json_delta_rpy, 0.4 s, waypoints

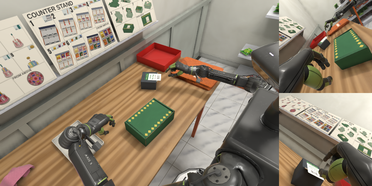R 591 -303 133, 70 44 -57, 49 29 82, 12, tips 15 28 124, 15 66 125, 6 43 74, -10 40 66, -22 39 60. L 537 254 156, 8 -34 -94, -20 92 -34, 26, tips 15 -26 124, 24 -67 126, 6 -67 125, -10 -41 65, -22 -39 59. Base. Camera 95 445 816, 53 -49 -70, -72 -69 -6

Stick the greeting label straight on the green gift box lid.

{"right": {"position": {"x": 18.1, "y": -28.4, "z": -20.5}, "rotation": {"roll": 3.0, "pitch": -6.6, "yaw": 3.5}, "grip": 0.14, "thumb": {"thumb_x": -0.2, "thumb_y": -0.8, "thumb_z": 0.2}, "index": {"index_x": -0.2, "index_y": 0.9, "index_z": 0.1}, "middle": {"middle_x": -0.5, "middle_y": 0.1, "middle_z": -0.2}, "ring": {"ring_x": -0.1, "ring_y": 0.0, "ring_z": 0.1}, "little": {"little_x": 0.1, "little_y": 0.2, "little_z": -0.7}}, "left": {"position": {"x": 0.1, "y": -0.1, "z": 0.0}, "rotation": {"roll": -0.1, "pitch": 0.1, "yaw": 0.0}, "thumb": {"thumb_x": 0.1, "thumb_y": -0.1, "thumb_z": 0.0}, "index": {"index_x": 0.0, "index_y": 0.1, "index_z": 0.0}, "ring": {"ring_x": 0.0, "ring_y": 0.0, "ring_z": 0.1}, "little": {"little_x": 0.2, "little_y": 0.3, "little_z": -0.9}}, "base": {"forward": -0.1, "left": 0.0, "turn_left": 0.0}}
